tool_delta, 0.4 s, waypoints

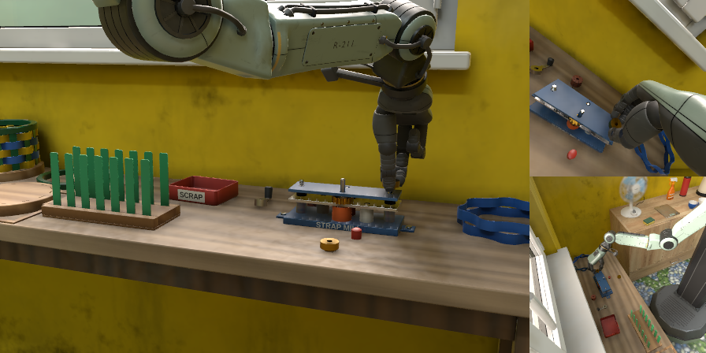R 203 218 913, 0 100 0, 35 0 94, 18, tips 19 39 148, 31 76 150, 8 76 150, -13 51 68. Camera 304, 0 23 97, 100 0 0

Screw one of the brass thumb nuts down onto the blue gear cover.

R500500503500500502485t501512497i499495499m500495498r500500500
